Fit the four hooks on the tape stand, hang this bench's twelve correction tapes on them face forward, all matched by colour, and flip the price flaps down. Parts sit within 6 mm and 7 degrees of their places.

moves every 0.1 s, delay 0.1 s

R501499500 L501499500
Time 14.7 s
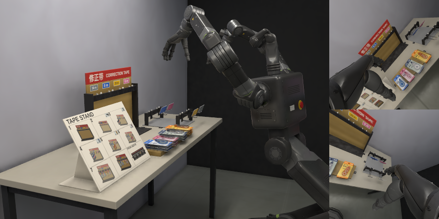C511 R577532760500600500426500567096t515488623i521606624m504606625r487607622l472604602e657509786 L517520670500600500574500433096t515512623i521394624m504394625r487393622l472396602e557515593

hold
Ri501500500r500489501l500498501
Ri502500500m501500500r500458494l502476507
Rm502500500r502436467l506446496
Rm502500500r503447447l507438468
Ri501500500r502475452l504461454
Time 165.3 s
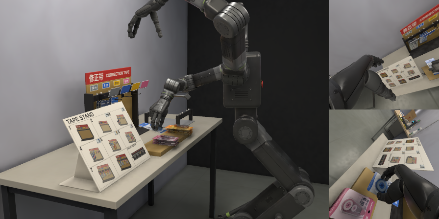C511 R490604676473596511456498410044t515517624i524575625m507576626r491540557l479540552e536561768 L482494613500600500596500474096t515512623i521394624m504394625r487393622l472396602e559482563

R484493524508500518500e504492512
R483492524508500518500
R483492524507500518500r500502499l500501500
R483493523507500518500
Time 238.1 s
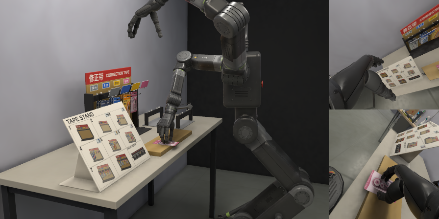C511 R505627689500600500455500411038t516520624i524573625m506573625r490540566l479539560e532529769 L482494613500600501596500474096t515512623i521394624m504394625r487393622l472396602e559482563

Rt499503500m500496500
Rt499504500i500496500m500496500
Ri500495500m500496500
Rt500504500m500496500
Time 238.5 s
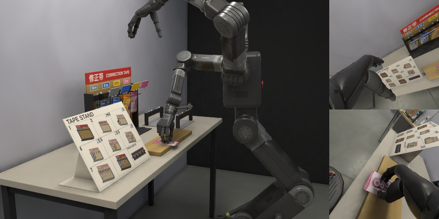C511 R505627689500600500455500411030t515523624i524569625m506568625r490540566l479539560e532529769 L482494613500600501596500474096t515512623i521394624m504394625r487393622l472396602e559482563

Rt500499500i500501500m500496500
Rm500495500
Rt501504499i499497499m500499499
Rt501513498i499493499m500497499r500500498l500500498
Rt502519496i499490498m500495498r500500497l501500497
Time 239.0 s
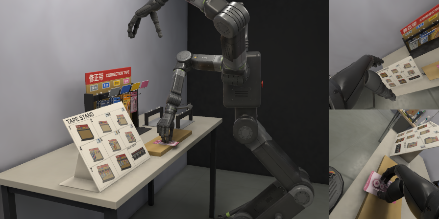C511 R505627689500600500455500411029t515522624i524568625m506565625r490540566l479539560e532529769 L482494613500600501596500474096t515512623i521394624m504394625r487393622l472396602e559482563

R501497500t501518496i499491498m500493498
R501487500t501518496i499490498m499492497r500500497l501501497
R500475500r500500497
R500465501l501500498
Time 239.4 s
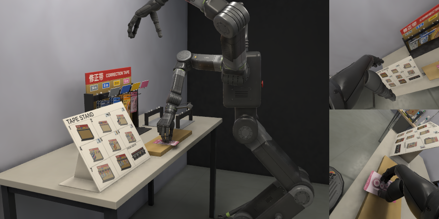C511 R505624689500600500455500411026t514525624i524567626m506566625r490540562l479540556e532525769 L482494613500600500596500474096t515512623i521394624m504394625r487393622l472396602e559482563

R500460504500500502500m500492497r500500497l500500498e507456495
R498461514502500506500e514464509
R496466525504500511500t502517495r500501497l500500498e520480524
R494476534506501515500
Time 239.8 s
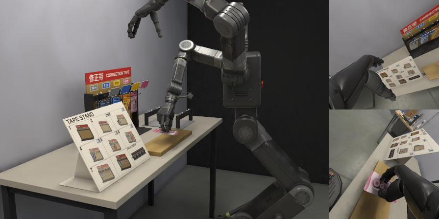C511 R504609692494600502455499411026t514525624i524567626m506566625r490540559l479540554e538511773 L482494613500600501596500474096t515512623i521394624m504394625r487393622l472396602e559482563

R492485538507501517500l500501498
R491490539507501518500
R491491539507501518500r499501499
R491491539508501518500
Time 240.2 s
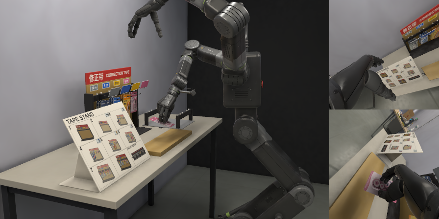C511 R500602708471595511454496411026t514525624i524567626m506566625r491541557l478541552e548516789 L482494613500600500596500474096t515512623i521394624m504394625r487393622l472396602e559483563

R491490538508501518500
R491490540507501518500t503517496i498490497r500501499l500501499
R492491541507501518500e532515525
R492492541507500518500e532516522
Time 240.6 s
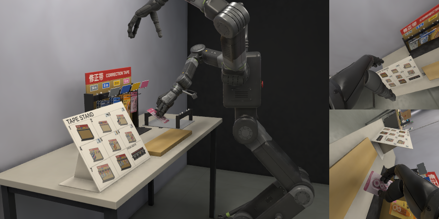C511 R495598724448583521454494411026t515525624i524567626m506565625r490542556l478541551e560522800 L482494613500600501596500474096t515512623i521394624m504394625r487393622l472396602e559483563

R491492540508500518500e532518520
R491493539508501518500e533519520
R490492539507501519500
R490492539507501519500
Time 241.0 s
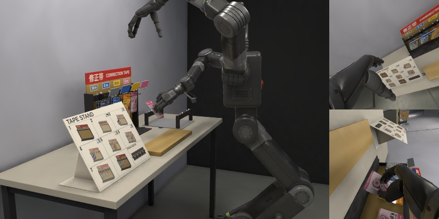C511 R490594740430564530455492411026t515525624i523566626m506565625r490542556l478542551e574530808 L482494613500600501596500474096t515512623i521394624m504394625r487393622l472396602e559483563

R489491539507501518500
R488493538507501518500
R485495537507501518500
R480500533508501518500e509520501
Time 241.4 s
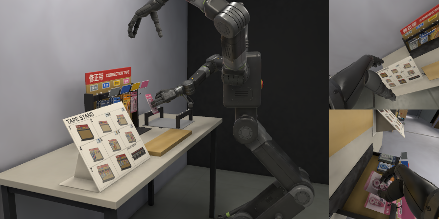C511 R485590756416541536456489411026t515524624i523566626m506565625r490542556l478542551e586539812 L482493613500600500596500474096t515512623i521394624m504394625r487393622l472396602e559483563

R475504528508500518500e498519498
R476506518506500515500
R480506511504500510500t501518495r500501500
R487503505503500506500
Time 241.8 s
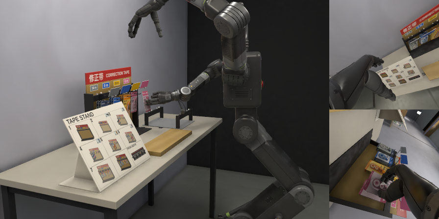C511 R476591767410519540458488410026t515524624i523566626m506565625r490542556l478542551e583546810 L482494613500600500596500474096t515512623i521394624m504394625r487393622l472396602e559483563

R493501503502500503500
hold
hold
hold
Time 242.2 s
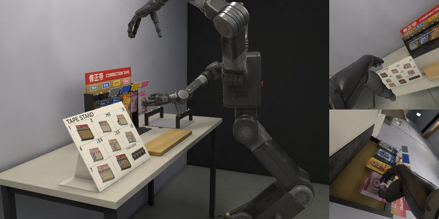C511 R473592768409514540458489410026t515525624i523566626m506565625r490543556l478542551e582547810 L482494613500600500596500474096t515512623i521394624m504394625r487393622l472396602e559483563

hold
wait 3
R494500502499500501500
R489501504498500501500
R488503504499500501500
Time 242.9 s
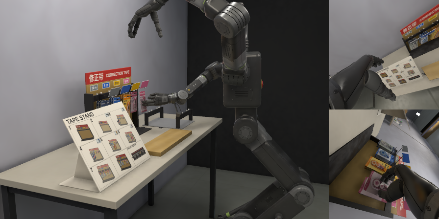C511 R471592768409514540459487410026t515525624i523566626m506565625r490543556l478542551e581548809 L482494613500600500596500474096t515512623i521394624m504394625r487393622l472396602e559482563

R490503504501500502500
R490503504502501504500
R489503505502501505500
R486503507503501507500
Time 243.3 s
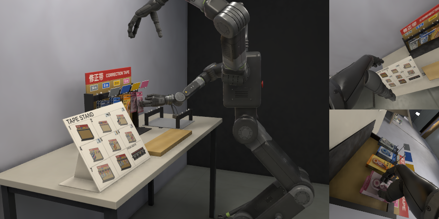C511 R467593770409509541458487410026t515525624i523566626m506565625r490543556l478542551e578550808 L482494613500600500596500474096t515512623i521394624m504394625r487393622l472396602e559482563

R485503507504500509500
R487501506504500509500
R492501504502500506500
R495499502501500503500
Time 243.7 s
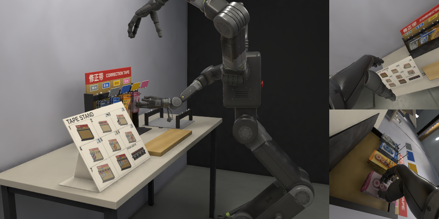C511 R461594772409497541460487409026t515525624i523566626m506565625r490543556l478542551e574554805 L482494613500600500596500474096t515512623i521394624m504394625r487393622l472396602e559483563

R498500501
hold
hold
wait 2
R500500501i500490497
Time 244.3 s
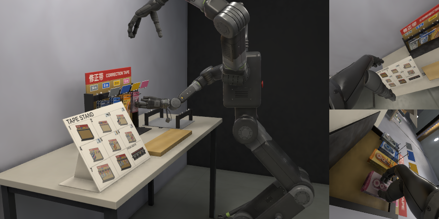C511 R461594773409496541460487409026t515525624i523566626m506565625r490543556l478542551e573554805 L482494613500600500596500474096t515512623i521394624m504394625r487393622l472396602e559483563

R500501501t500513497i500493498m500495498
Rt500504499i500498499m500498499
Rt500499500i499501500m500501500
Ri499501500m500501500
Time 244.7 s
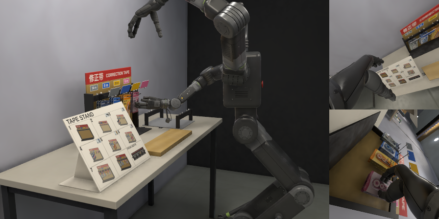C511 R461594773409496541460487409028t514523624i524567625m507566625r490543556l478542551e573555805 L482494613500600500596500474096t515512623i521394624m504394625r487393622l472396602e559483563

Rt500499500i499502500m500502500
Rt500498500i500503500m500502500
Rt501495500i500507500m500507500r500499501l500499501
Rt501493500i500507500m500509500r500500503
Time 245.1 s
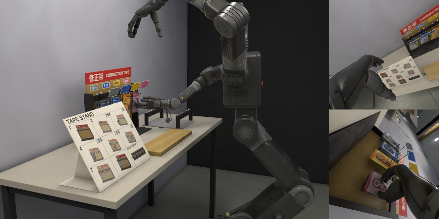C511 R461594773409496541460487409034t514521624i523571625m507569625r490543556l478542551e573555805 L482494613500600500596500474096t515512623i521394624m504394625r487393622l472396602e559483563

Rt501496500r500499504l501498505
Rr500498507l501499504
R501499500t500499500i500502500m500502500l501499506
R506497498500500496500r500499504
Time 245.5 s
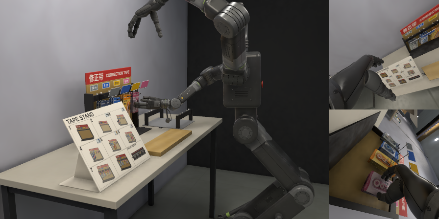C511 R461594773409496541460487409045t515517624i523576625m507577625r490541563l479540556e573555805 L482494613500600500596500474096t515512623i521394624m504394625r487393622l472396602e559482563

R511495496499500492500r500500502l500499504e509487507
R517490493499500487500r500500502l500500502e514480510
R522487491498499483500l500500501e519474512
R524483490497499481500e518469511
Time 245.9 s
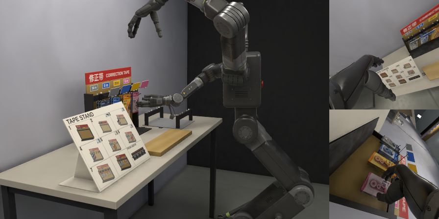C511 R467592770409512541458492409046t515516624i523577625m507577625r490540566l479539559e578547809 L482494613500600500596500474096t515512623i521394624m504394625r487393622l472396602e559482563

R524480490497499481500t500503500i500497500m500497500e515463509
R522477490496499481500t500505500i500495500m500495500e510458505
R520474491495499480500t500505500
R517471493494499480500t500505500i500495500m500495500
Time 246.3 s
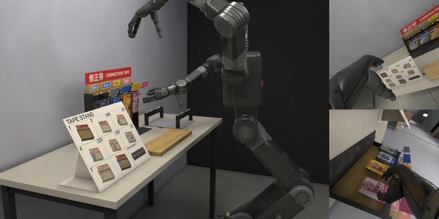C511 R476584766415538538459499409038t515520624i523573625m507573625r490540566l479539559e583531811 L482493613500600500596500474096t515512623i521394624m504394625r487393622l472396602e559482563

R515471494493500481500t500504500i500495500m500495500e506445495
R511474496494500485500t500504500i500495500m500495500e503453491
R507480498495500489500t500504500i500495500m500495500e501460490
R505483500496501491500t500504500i500495500m500495500e499464488
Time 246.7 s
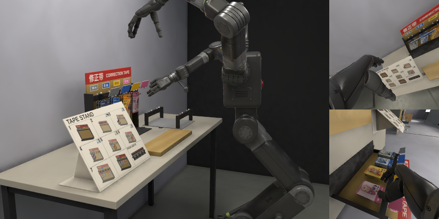C511 R482575763425557533460500408028t515524624i523567625m507567625r490540566l479539559e585512808 L482494613500600500596500474096t515512623i521394624m504394625r487393622l472396602e559482563

R504483500497501491500t500504500i500495500m500495500e501471490
R504483500497501491500t500504500i500495500m500495500e504480493
R503483500497501492500t500505500i500495500m500495500e505485495
R503483500497501493500t500505500i500495500m500495500e504487495
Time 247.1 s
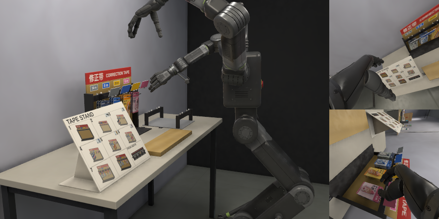C511 R484568763433567531459500409017t515529624i523561626m507561625r490540566l479539559e587502805 L482494613500600500596500474096t515512623i521394624m504394625r487393622l472396602e559483563

R502483500497500494500t500505500i500494500m500495500e504489496
R502482500497500494500t500505500i500494500m500495500e504492497
R499479500497500493500t500505500i500494500m500495500
R491468503497500494500t500505500i500494500m500495500e499510505
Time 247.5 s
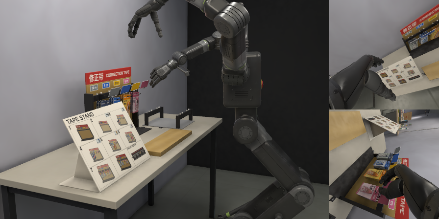C511 R484561763439574529458501409005t515535625i523555626m507555625r490540566l479539559e588499804 L482494613500600500596500474096t515512623i521394624m504394625r487393622l472396602e559483563

R480461508498499496500t500505500m500495500e491518506
R467471516t499505500e479520503
R462490518499500499500t499505500e472515498
R474511512t500503499i500498499m499498499
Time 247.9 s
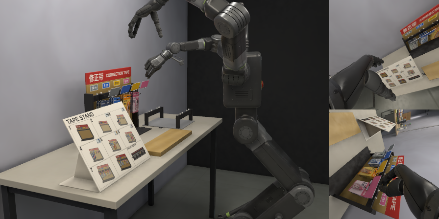C511 R473550768442577526459500409000t515540625i524551626m507551626r490540566l479539559e581506805 L483493613500600500596500474096t515512623i521394624m504394625r487393622l472396602e559482563

R495523502t501507497i499496498m499497498r500500499l500500499
R514525494t500504498i500498499m500498499r500500497l500500497
R522521491m500498499e512510507
R519524493r500500497e510516508
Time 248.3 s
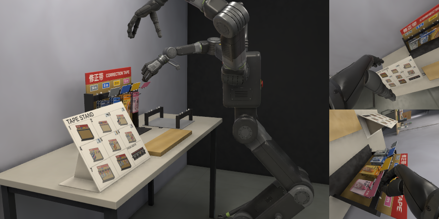C511 R475559767442577526459500409000t515541624i524550625m506550625r490540563l478539557e582509807 L482494613500600500596500474096t515512623i521394624m504394625r487393622l472396602e559482563

R511529496i499498499r500501498l501501498e505518507
R502530499e498516504
R497527501r500501499e494511501
R494522503
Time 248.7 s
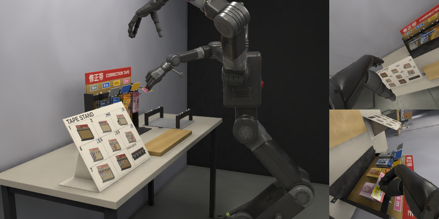C511 R477571766442577526459500409000t515541624i523550625m506550625r490541561l479540555e582516809 L482493613500600500596500474096t515512623i521394624m504394625r487393622l472396602e559482563

R494515503
R496508502
R498503501
hold
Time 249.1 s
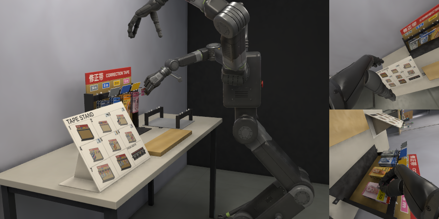C511 R476576767441577526459500409000t515541624i523550625m506550625r490541561l479540555e580517808 L482494613500600500596500474096t515512623i521394624m504394625r487393622l472396602e559482563

hold
hold
R508496491e505501502
R514490481e508500503
R509479470e497492497
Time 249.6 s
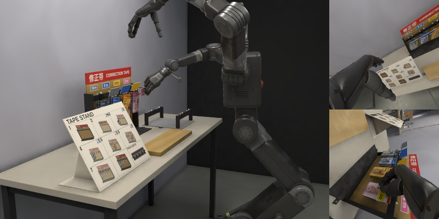C511 R477575765441577526459500409000t515541624i523550625m506550625r490541561l479540555e581518809 L482494613500600500596500474096t515512623i521394624m504394625r487393622l472396602e559482563

R497468464e484483490
R489462458e476475484
R485461459
R481462463
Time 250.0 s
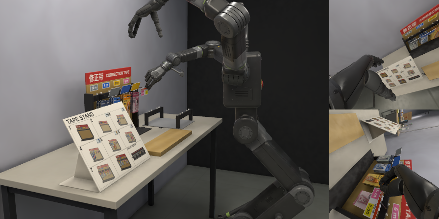C511 R476562750441577526459500409000t515541624i523550625m506550625r490541561l479540555e573509803 L482494613500600500596500474096t515512623i521394624m504394625r487393622l472396602e559483563

R477465471
R467475490
R460487508
R471508512e484508493
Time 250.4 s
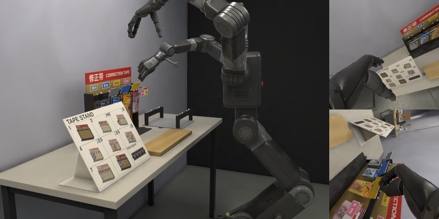C511 R465550741442577527459500409000t515541624i523550625m506550625r490541561l479540555e562505796 L482494613500600500596500474096t515512623i521394624m504394625r487393622l472396602e559483563

R490522506e493506498
R510525497
R521522492
R521523492
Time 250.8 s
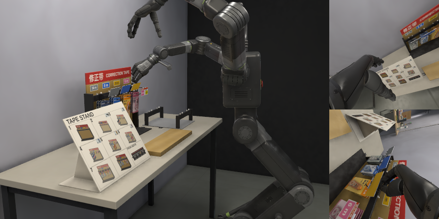C511 R462558742442577526459500409000t515541624i523550625m506550625r490541561l479540555e561507796 L482494613500600500596500474096t515512623i521394624m504394625r487393622l472396602e559482563

R514528496
R505531499
R498529502
R495523503
